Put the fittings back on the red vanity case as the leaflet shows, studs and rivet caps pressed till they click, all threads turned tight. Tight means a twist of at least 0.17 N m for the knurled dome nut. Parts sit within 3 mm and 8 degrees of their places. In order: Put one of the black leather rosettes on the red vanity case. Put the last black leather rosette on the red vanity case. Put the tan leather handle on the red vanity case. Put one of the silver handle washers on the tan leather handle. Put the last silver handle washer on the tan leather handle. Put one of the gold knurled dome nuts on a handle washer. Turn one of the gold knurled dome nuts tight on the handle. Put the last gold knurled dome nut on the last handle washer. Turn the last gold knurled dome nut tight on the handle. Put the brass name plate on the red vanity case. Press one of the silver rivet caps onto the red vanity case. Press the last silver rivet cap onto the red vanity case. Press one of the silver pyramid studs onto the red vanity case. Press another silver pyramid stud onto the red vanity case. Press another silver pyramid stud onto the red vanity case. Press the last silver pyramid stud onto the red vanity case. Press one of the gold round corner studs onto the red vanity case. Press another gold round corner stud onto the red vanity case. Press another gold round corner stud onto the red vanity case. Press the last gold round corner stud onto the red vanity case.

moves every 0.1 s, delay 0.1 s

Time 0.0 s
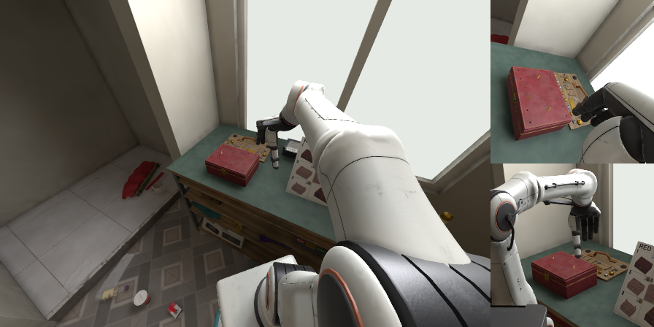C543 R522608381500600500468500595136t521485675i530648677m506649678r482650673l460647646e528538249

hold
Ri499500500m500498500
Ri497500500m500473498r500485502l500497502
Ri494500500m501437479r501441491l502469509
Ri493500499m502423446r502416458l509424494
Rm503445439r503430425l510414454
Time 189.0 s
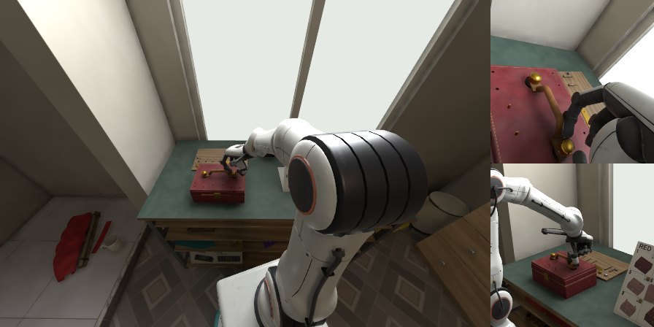C543 R486649392496600502437496578000t511554654i539580657m509564599r486559588l469557580e529536279

Ri496496498
Rt507502499i495496498
Rt509501499i494497498
Rt510501498i493497497
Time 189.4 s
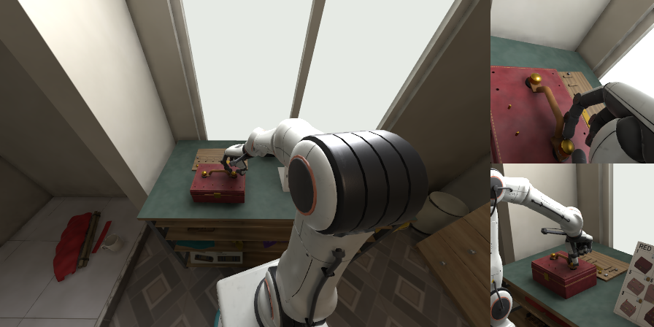C543 R486649392497600502437496578000t512552655i537582658m509564599r486559588l469557580e529536279

Rt511502498i493496497
Rt511504498i494496497
Rt509505498i495495497
Rt508506497
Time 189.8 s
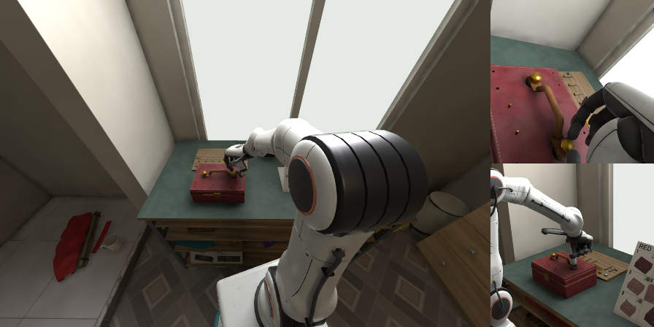C543 R486649392497600502437496577005t521548655i527584658m509564599r486559588l469557580e529536279

Rt504499499i498502500
Rt503496499i499505500
hold
Rt495497500i504504500
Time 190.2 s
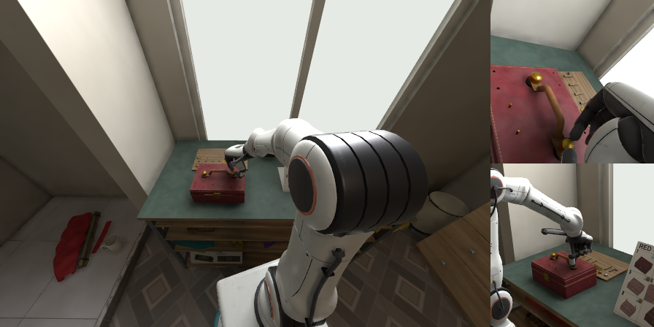C543 R486650391497600502437496577009t526545654i525587658m509564599r486559588l469557580e529536279

Rt488501500i511499500
Rt484505500i515495500
Rt487507500i512493500
Rt495507500i505493499
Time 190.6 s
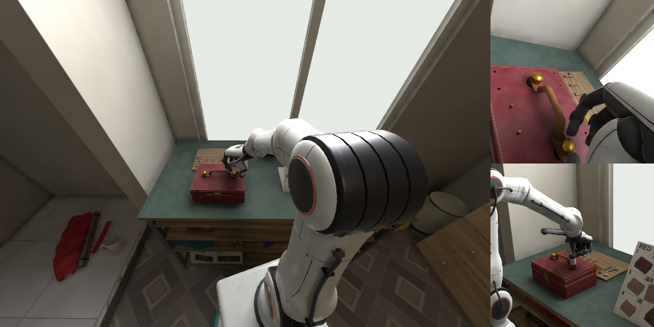C543 R486650391497600502437496577007t512546655i538586658m509564599r486559588l469557580e529536279

Rt501507499i498493498
Rt505508499i495493498
Rt506505499
hold
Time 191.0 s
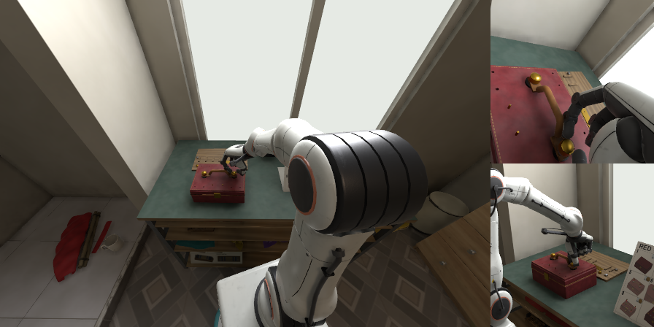C543 R486649392496600502437496578000t510554654i538580657m509564599r486559588l469557580e529536279

Rt507502499i496496498
Rt508501499i495497498
Rt510501498i494498497
Rt511502498i493497497
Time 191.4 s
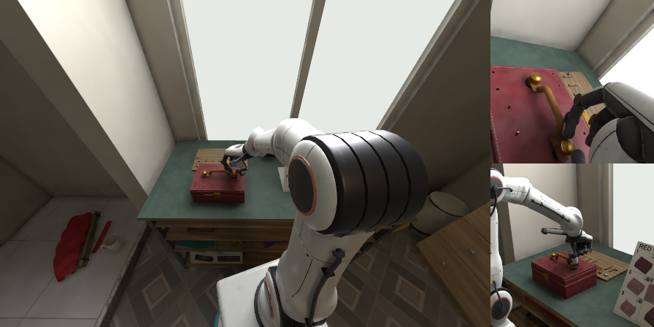C543 R486649392497600502437496578000t513551655i535582658m509564599r486559588l469557580e529536279

Rt511503497i493496497
Rt511505498i494495498
hold
Rt505500499i498501500
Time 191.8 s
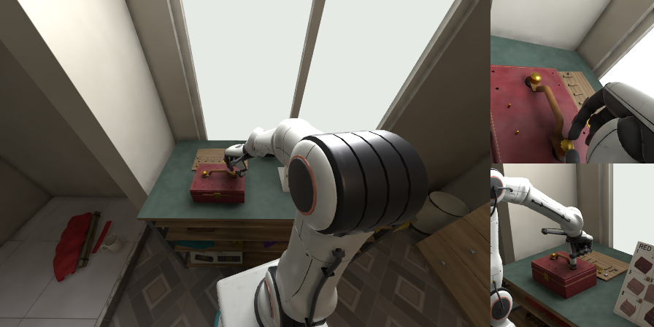C543 R487649392497600502437496577004t523548655i526584657m509564599r486559588l469557580e529536279

Rt503497499i499504500
Rt502495499i499506500
Rt498496500i502504500
Rt491499500i508501500
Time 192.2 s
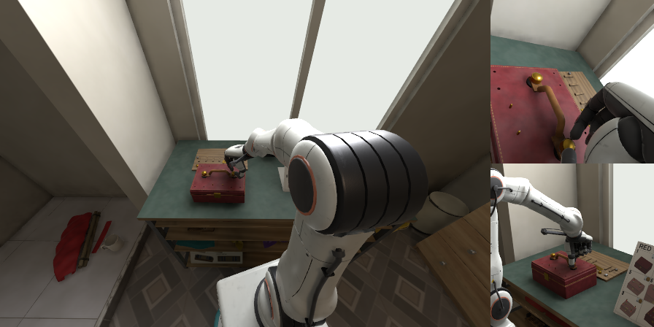C543 R486650391497600502437496577010t526544654i525589658m509564599r486559588l469557580e529536279

Rt485504500i513496500
Rt485507500i514493500
Rt491507500i507493499
Rt499507500i501493499
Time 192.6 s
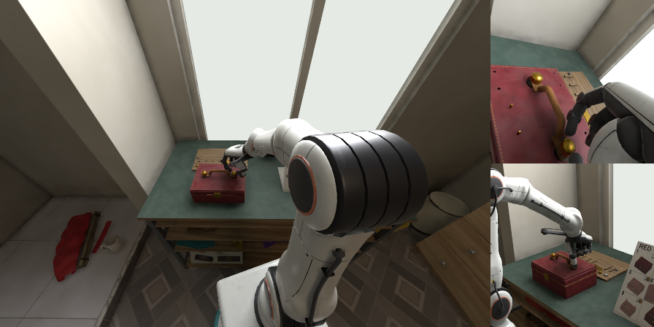C543 R486649392497600502437496578004t510548655i540584658m509564599r486559588l469557580e529536279

Rt504507499i496493499
Rt506507498i496493498
Rt505503499i496495498
Rt506502499i496496498
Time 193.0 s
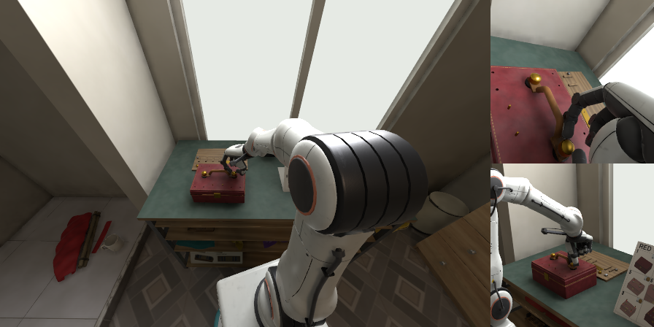C543 R486649392496600502437496578000t510554655i539580658m509564599r486559588l469557580e529536279

Rt508502499i495497498
Rt509501498i494497497
Rt510502498i493497497
R500502498t511503498i493496497
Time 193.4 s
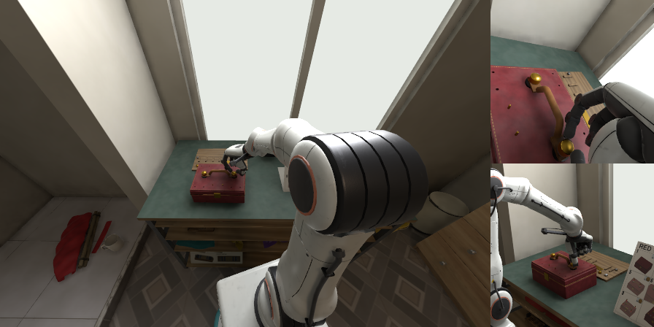C543 R486649392497600502437496577002t514550655i534583658m509564599r486559588l469557580e529536279

Rt511504498i494496497
Rt509505498i496496498
hold
Rt504499499i498502500
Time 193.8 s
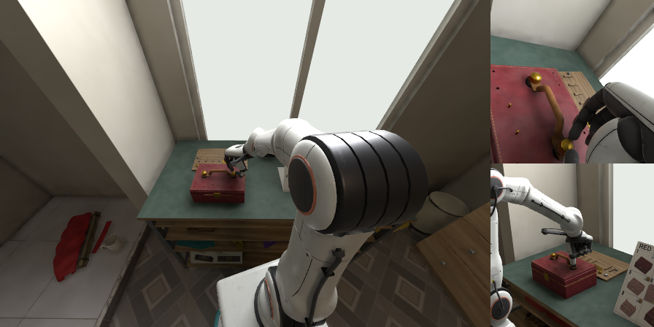C543 R487649392497600502437496577005t523547655i526584658m509564599r486559588l469557580e529536279

Rt503496499i499505500
Rt501496499
Rt494497500i505503500
Rt487502500i511498500
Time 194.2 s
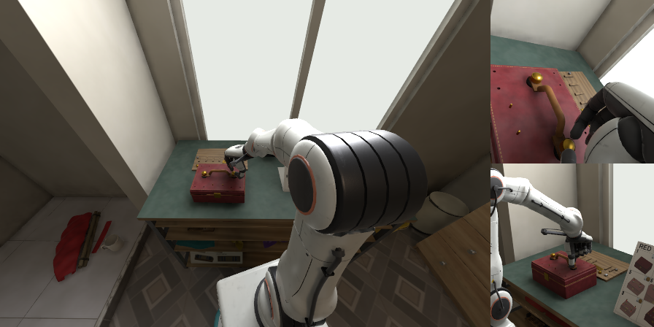C543 R486650391497600502437496577011t526543654i525589658m509564599r486559588l469557580e529536279

Rt484506500i514495500
Rt488507500i510493500
Rt496507500i504493499
Rt503507499i498493498
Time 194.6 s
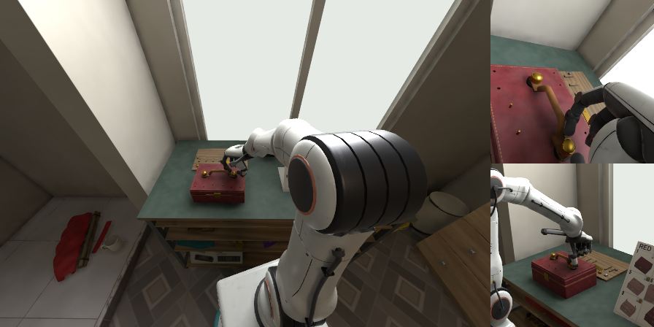C543 R486649392497600502437496578002t509549655i540583658m509564599r486559588l469557580e529536279

Rt506508499i496493498
Rt506505499
Rt505503499i496496498
Rt506502499i495497498
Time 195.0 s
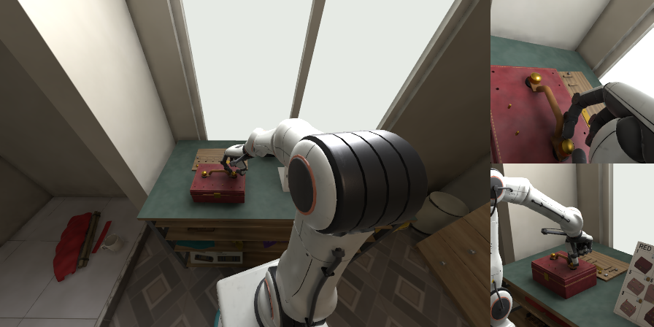C543 R486649392497600502437496578000t511554655i539580658m509564599r486559588l469557580e529536279

Rt508501498i494497497
Rt510501498i494497497
Rt511502498i494497497
Rt511503498i494496497
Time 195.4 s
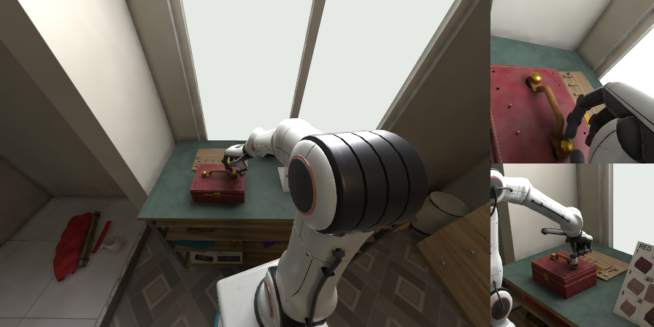C543 R486649392497600502437496577002t515549655i532583658m509564599r486559588l469557580e529536279

Rt510505498i495495498
Rt508505498
Rt505499500i498501500
Rt503496499i499505500
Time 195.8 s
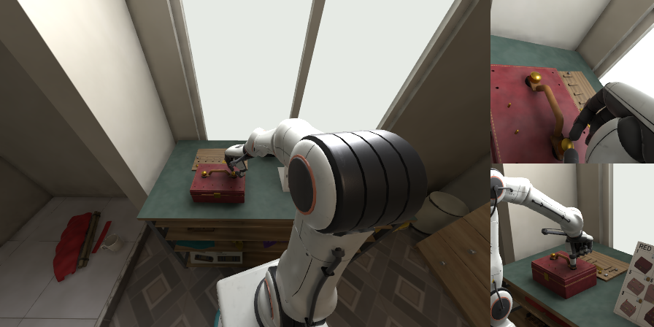C543 R487649392497600502437496577005t524548655i526584658m509563599r486559588l469557580e529536279

Rt502495499
Rt496496500i503504500
Rt489500500i509500500
Rt485505500i514496500
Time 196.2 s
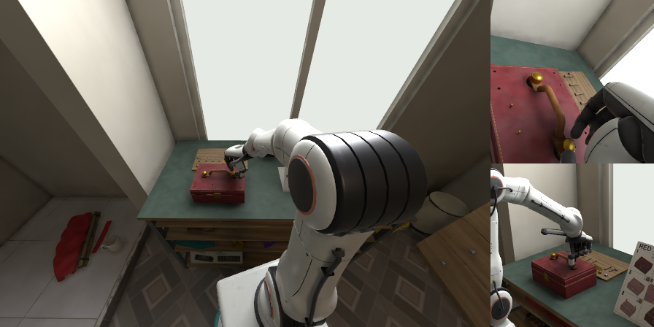C543 R486650391497600502437496577012t524543655i527589658m509564599r486559588l469557580e529536279

Rt486507500i512494500
Rt493507500i506493499
Rt500507499i499493498
Rt505508499i496492498
